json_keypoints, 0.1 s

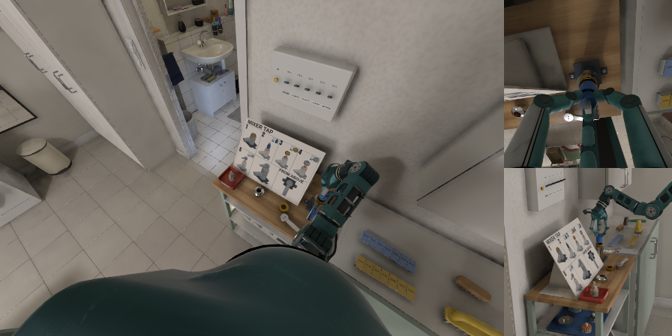R 571 -120 1036, 0 0 -100, -79 -61 0, 18, tips 0 -17 151, 15 9 151, -15 8 151. Base. Camera 98 29 1712, 55 23 -80, 39 -92 0
{"arm": {"points": [570.9, -120.5, 1156.1, 586.2, -108.8, 1036.2, 556.4, -131.8, 1036.0], "thumb": [0.0, -16.9, 151.0], "index": [15.3, 8.8, 151.3], "middle": [-14.6, 8.4, 151.0]}, "base": [0.0, 0.0, 0.000]}

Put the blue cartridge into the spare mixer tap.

{"arm": {"points": [571.8, -120.1, 1153.0, 590.4, -106.0, 1033.1, 554.2, -134.0, 1032.9], "thumb": [0.0, 13.6, 131.2], "index": [-21.8, -12.6, 118.4], "middle": [21.9, -12.5, 118.9]}, "base": [0.1, 0.0, 0.000]}
